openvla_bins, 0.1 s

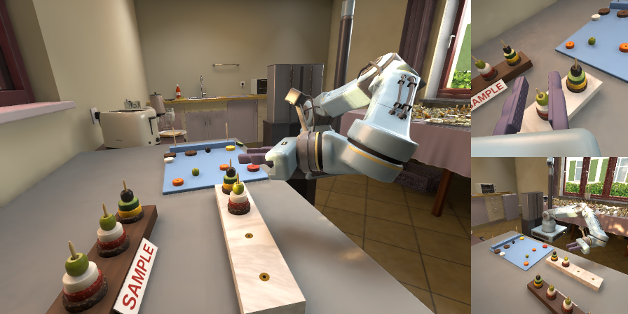R 32 -7 413, -88 2 48, 45 -30 84, 26. Camera 269, -4 -95 -32

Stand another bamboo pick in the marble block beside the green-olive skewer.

120 122 142 124 134 123 56
